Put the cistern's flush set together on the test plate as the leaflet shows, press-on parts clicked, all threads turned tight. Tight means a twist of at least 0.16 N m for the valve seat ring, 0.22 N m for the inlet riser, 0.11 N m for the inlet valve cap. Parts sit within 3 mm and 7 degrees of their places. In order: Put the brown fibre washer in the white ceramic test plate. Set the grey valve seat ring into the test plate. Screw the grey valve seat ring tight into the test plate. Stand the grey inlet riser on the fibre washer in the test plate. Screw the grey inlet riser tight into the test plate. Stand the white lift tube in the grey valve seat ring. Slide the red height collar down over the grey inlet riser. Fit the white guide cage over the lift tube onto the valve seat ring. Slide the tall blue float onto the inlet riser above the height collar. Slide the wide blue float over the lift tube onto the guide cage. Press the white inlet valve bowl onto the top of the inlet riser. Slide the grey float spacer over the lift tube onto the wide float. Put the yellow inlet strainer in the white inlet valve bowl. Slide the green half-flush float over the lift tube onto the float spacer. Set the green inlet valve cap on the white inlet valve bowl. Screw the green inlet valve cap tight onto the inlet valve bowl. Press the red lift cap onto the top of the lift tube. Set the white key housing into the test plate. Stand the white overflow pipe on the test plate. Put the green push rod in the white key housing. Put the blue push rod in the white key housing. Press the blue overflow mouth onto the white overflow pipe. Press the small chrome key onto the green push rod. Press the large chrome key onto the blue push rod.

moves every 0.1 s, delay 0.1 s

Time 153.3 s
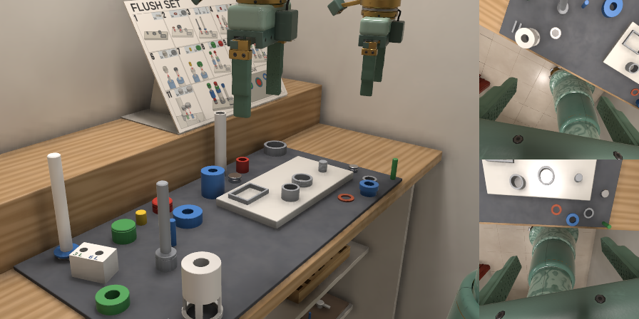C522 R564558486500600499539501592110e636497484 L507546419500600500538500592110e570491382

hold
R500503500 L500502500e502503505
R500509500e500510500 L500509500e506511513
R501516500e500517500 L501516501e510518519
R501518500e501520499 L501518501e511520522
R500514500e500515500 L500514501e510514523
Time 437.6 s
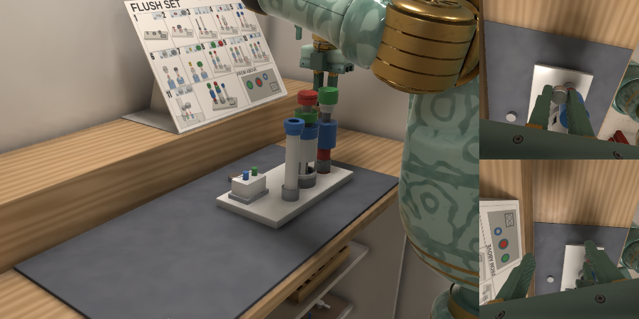C522 R547548562501600499593499464068e618492549 L548579529500600499573500432021e511511469

L447507493500509501500
L451509484500510501500
L455510473500510501500
L463509463500509500500
L471508456500509500500
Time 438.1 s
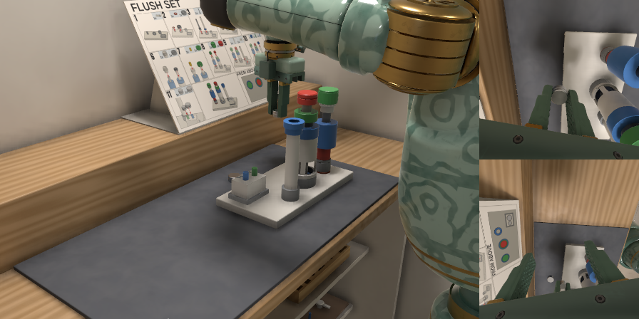C522 R547548562501600499593499464068e618492549 L522583522499600500560500420021e497515457

L478509451499510500500
L484509448499510500500
L489509447499509500500
L491509447499509500500
L494510455499508500500
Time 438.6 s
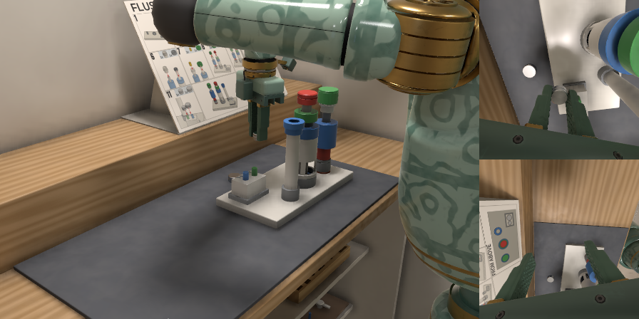C522 R547548562501600499593499464068e618492549 L512588496499600501545501411021e482518434

L497511470499505500500
L499510485499503500500
hold
hold
hold
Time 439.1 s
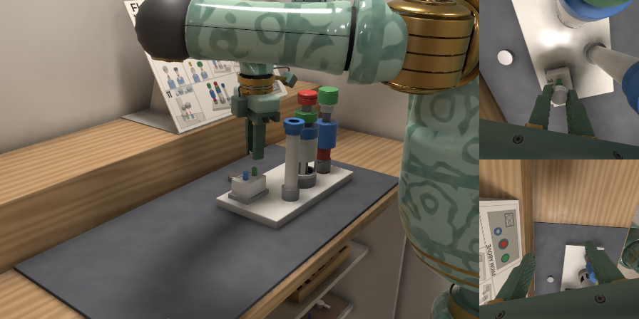C522 R547548562501600499593499464068e618492549 L510592485499600500539500408021e478521422

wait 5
L500505500
L500510500
L500512500
L501510499
L501508499
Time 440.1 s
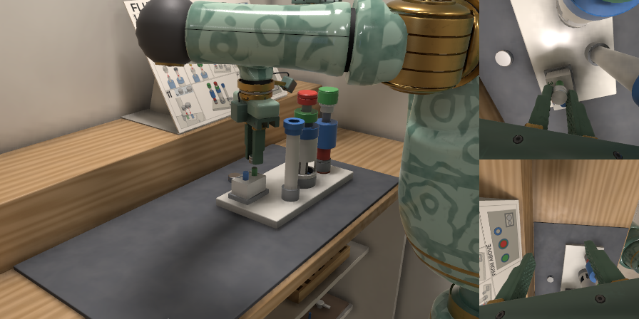C522 R547548562501600499593499464068e618492549 L510595486499600500539500408021e478523422

L500507500
L500506500
L501504500
L501504500
L500504499
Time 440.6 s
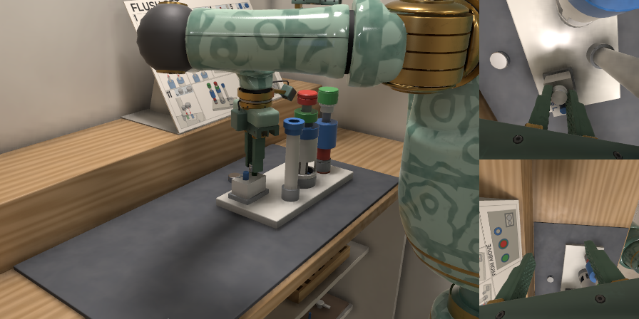C522 R547548562501600499593499464068e618492549 L510599486499600500539500408021e478526423

L500505499
L500506499
hold
hold
L500502499
L500500499
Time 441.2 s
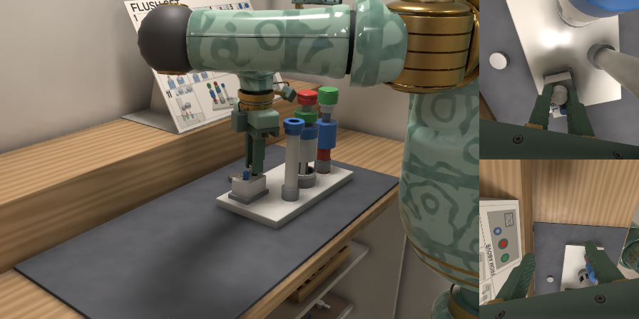C522 R547548562501600499593499464068e618492549 L510599486499600500539501408021e478526423

L501499500
hold
hold
hold
L500499499500500500512
hold
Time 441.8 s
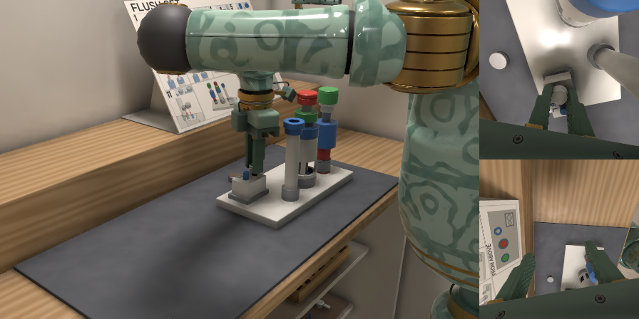C522 R547548562501600499593499464068e618492549 L510599486499600500539500408021e478526423

hold
hold
L501496500
L501488501
L499481505501500500503
L496478512
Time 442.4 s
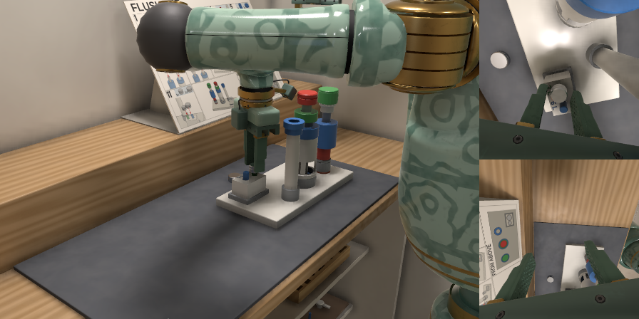C522 R547548562501600499593499464068e618492549 L510597486499600500539500408033e478524423

L492483522
L488492532
L485503539500500500505
L484513542
L486524537500500500503
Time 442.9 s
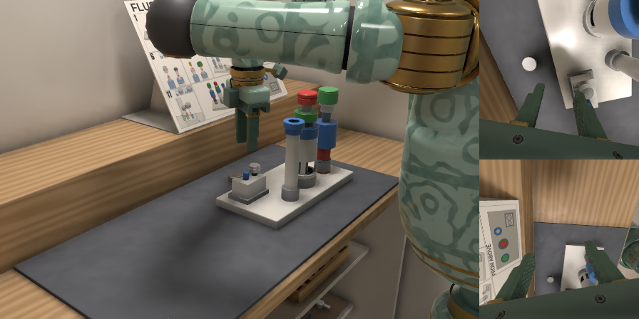C522 R547548562501600499593499464068e618492549 L506591499499600500539500408041e481522431

L490535528
L494537517e510522517
L497530507
L499518501
L500509499
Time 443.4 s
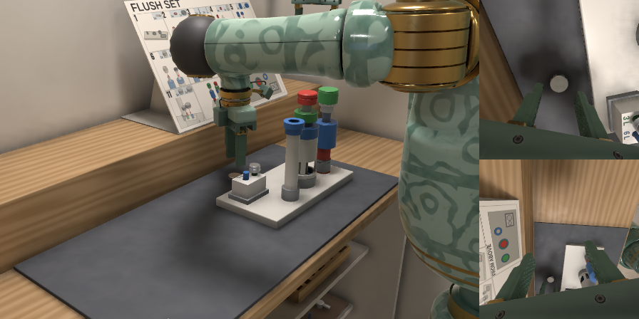C522 R547548562501600499593499464068e618492549 L501606512500600499539499408044e486532443

hold
hold
hold
L500504499
L500510499
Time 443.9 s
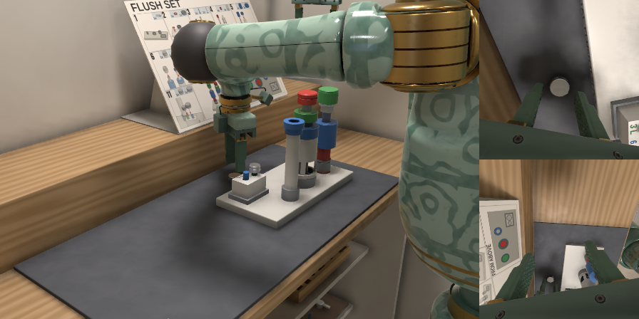C522 R547548562501600499593499464068e618492549 L501609512500600500539500408044e487534443

L500515499
L500516499
L500513499
L500507499
L500503499
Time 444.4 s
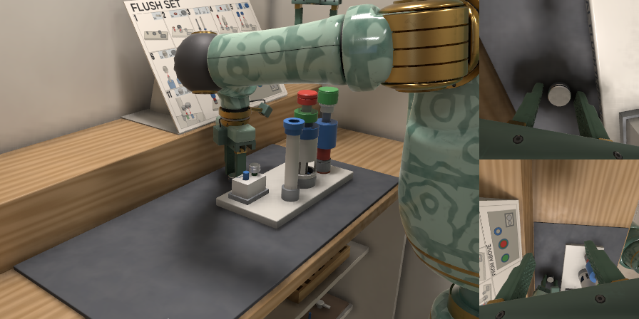C522 R547548562501600499593499464068e618492549 L501616511500600500539500408044e487538443

hold
hold
L500499500500500501460
L500499500500500501460
L501499500500500500465
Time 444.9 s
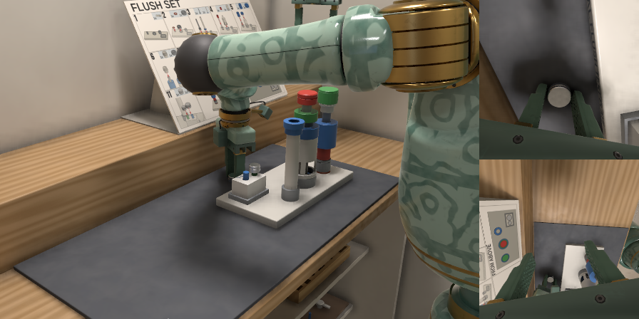C522 R547548562501600499593499464068e618492549 L501616511499600500539500408029e488538443

hold
L500498499
L500491499
L500482499
L501468497500497500500
L502457493500493500500
